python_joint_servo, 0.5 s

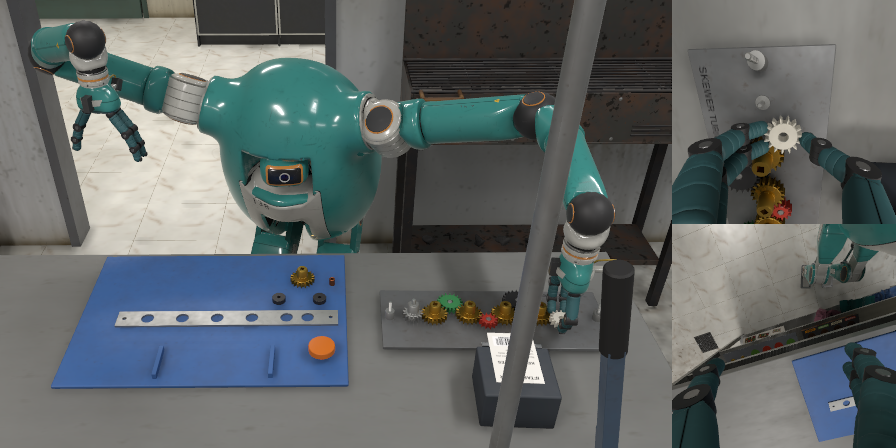R joints 138 111 -72 131 128 -108 -33, 301 -319 211, 0 0 -100, 0 100 0, 126, tips 0 -75 146, 12 74 147, -12 74 147. L joints 75 111 -63 76 -68 84 -4, 407 632 43, -4 -3 -100, 98 17 -5, 32, tips 0 25 145, 12 -25 146, -12 -23 146. Torso joints 388. Base. Camera 1439 471 902, -80 -21 -56, -25 97 0
right.servo_j([2.411, 1.936, -1.260, 2.290, 2.240, -1.884, -0.582])
right.gripper.move(0.126)
right.move_thumb(0.000, -0.075, 0.146)
right.move_index(0.012, 0.074, 0.147)
right.move_middle(-0.012, 0.074, 0.147)
left.servo_j([1.307, 1.935, -1.097, 1.323, -1.189, 1.471, -0.063])
left.gripper.move(0.032)
left.move_thumb(0.000, 0.025, 0.145)
left.move_index(0.012, -0.025, 0.146)
left.move_middle(-0.012, -0.023, 0.146)
torso.move(0.388)
base.move(0.000, 0.000, 0.000)

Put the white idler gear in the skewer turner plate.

right.servo_j([2.411, 1.930, -1.260, 2.288, 2.239, -1.884, -0.578])
left.servo_j([1.265, 2.032, -1.138, 1.477, -1.179, 1.259, -0.018])
left.gripper.move(0.017)
left.move_thumb(0.000, 0.016, 0.143)
left.move_index(0.012, -0.016, 0.144)
left.move_middle(-0.012, -0.019, 0.145)
